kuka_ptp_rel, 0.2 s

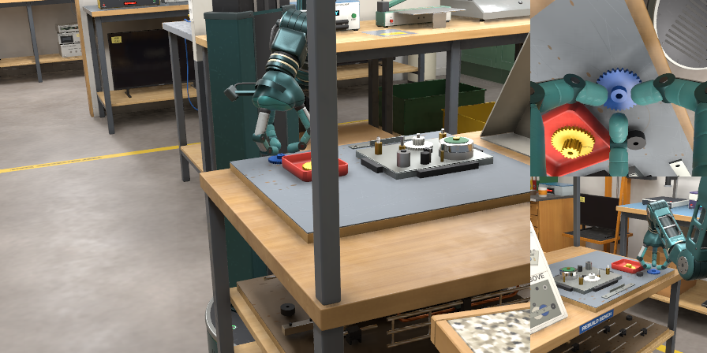R joints 61 8 117 -19 -89 -156, 230 -349 34, 0 0 -100, 2 100 0, 26, tips 0 -20 136, 19 11 137, -19 11 136. Torso joints 623. Base. Camera 1034 -1368 411, -61 73 -31, 78 63 -5

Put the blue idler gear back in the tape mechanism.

PTP_REL {A1 -0.09, A2 -0.81, A3 -1.26, A4 -0.07, A5 1.93, A6 0.75}
GRIP(17.9)
SET_thumb({thumb_x 0.0, thumb_y 1.8, thumb_z 0.0})
SET_index({index_x -3.1, index_y -1.5, index_z 0.0})
SET_middle({middle_x 2.2, middle_y -1.3, middle_z 0.0})
